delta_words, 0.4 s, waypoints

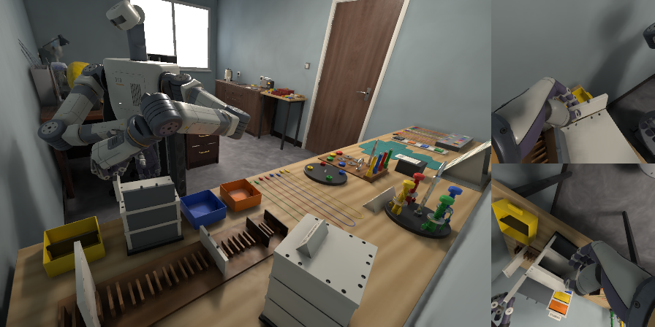R -323 394 676, 47 -1 -88, 0 100 -1, 27, tips 15 26 124, 21 68 125, 4 68 126, -12 69 122, -28 70 109. L -315 299 501, -23 92 31, 89 7 45, 6, tips 15 -36 125, 21 -57 126, 4 -56 126, -10 -40 66, -21 -39 59. Base. Camera 1314, 4 44 90, 100 -8 0

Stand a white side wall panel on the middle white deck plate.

R down 1 ccw 1 open 1t500499500i500501500m500501500r500500500l500500500 L down 6 tipaway 1 tipleft 1 close 6t500493498i500504499m500503499r500500500l500500500 B500500500
